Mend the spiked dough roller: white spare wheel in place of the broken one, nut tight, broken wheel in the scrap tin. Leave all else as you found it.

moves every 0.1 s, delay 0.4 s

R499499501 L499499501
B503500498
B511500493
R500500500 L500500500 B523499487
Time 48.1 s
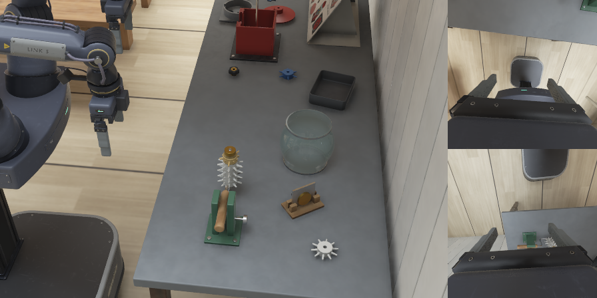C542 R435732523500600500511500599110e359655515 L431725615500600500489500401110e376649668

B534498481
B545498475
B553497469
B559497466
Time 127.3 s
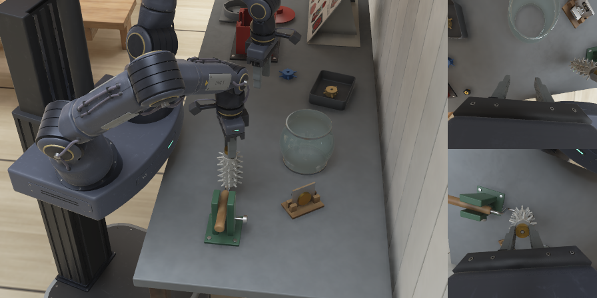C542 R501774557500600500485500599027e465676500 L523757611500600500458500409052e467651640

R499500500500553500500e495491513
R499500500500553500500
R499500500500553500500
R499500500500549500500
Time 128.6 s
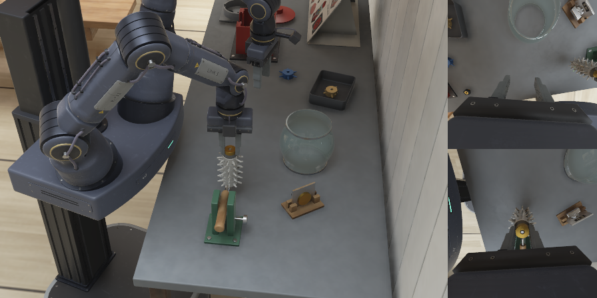C542 R501774557500600500600500493027e458665515 L523757611500600500458500409052e467651640

R499499500500445500500
R499500500500445500500e508513482
R499500499500446500500
R499499499500447500500
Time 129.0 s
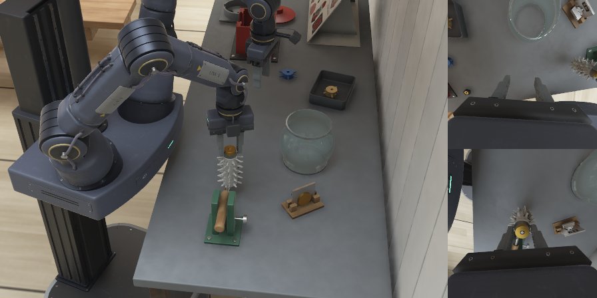C542 R501774557500600500596500529037e460667511 L524757611500600499458500409052e467651640

R498499500500446500500
R499500500500445500500e508514485
R499500500500447500500
R499500500500445500500
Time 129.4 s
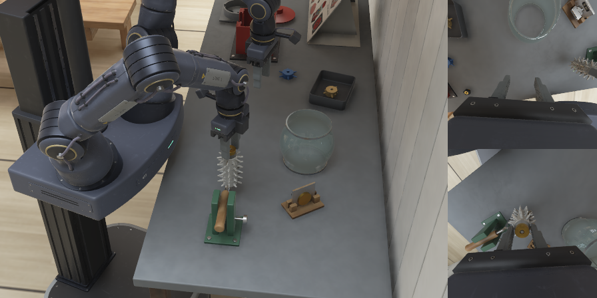C542 R501774557500600500545500589037e463672505 L524757611500600500458500409052e467651640

R499499500500445500500e506516487
R499499500500446500500
R499500499500446500500
R499500500500446500500e507515490
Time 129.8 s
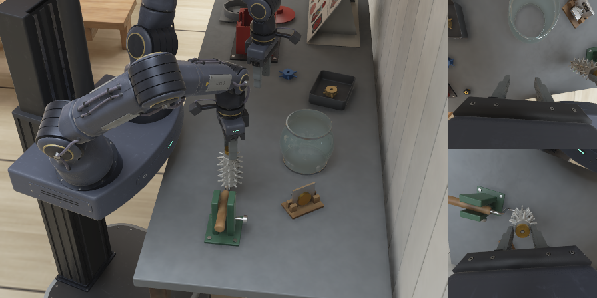C542 R501774557500600500458500591037e466678498 L524757611500600500458500409052e467650640

R498500500500446500500
R499499500500445500500
R499499500500446500500e505516491
R499499500500445499500
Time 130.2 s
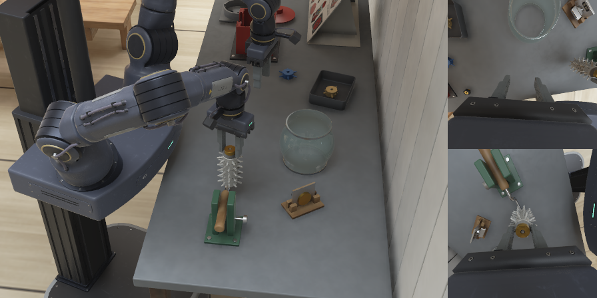C542 R501774557500600500405500532037e468685493 L524757611500600500458500409052e467651640

R499500500500446499500
R499500500500445500500e506516494
R499500500500445500500
R499499499500446500500e504515493
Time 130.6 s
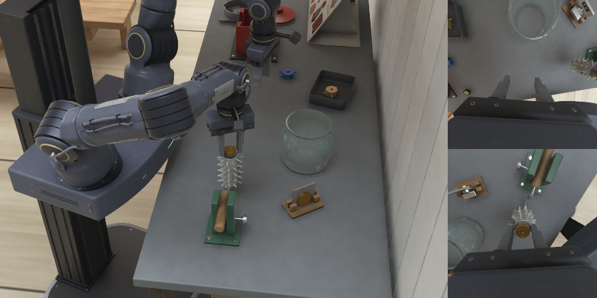C542 R501774557500600500412500453037e471691489 L523757611500600500458500409052e467651640

R498499499500445500500
R499500500500446500500
R499500500500447500500e504515496
R499500500500447500500
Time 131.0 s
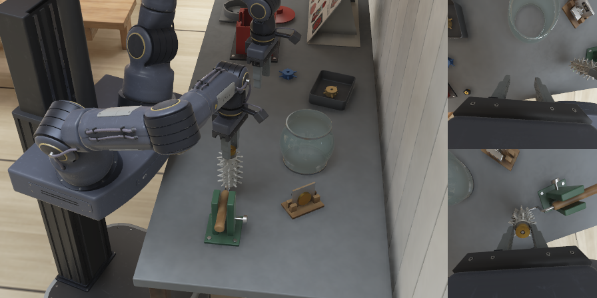C542 R501774557500600500463500407037e472696487 L524757611500600500458500409052e467651640

R499500500500450500500
R499499500500467500500
hold
hold
